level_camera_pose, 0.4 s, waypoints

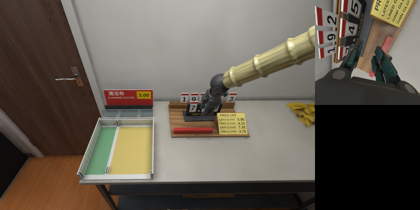R 276 579 628, 0 95 30, 3 30 -95, 35. Base. Camera 735, 0 65 76, 100 0 0
R569645407500595530503530405035 B500500500

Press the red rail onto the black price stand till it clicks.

R554661391500593536501536407038
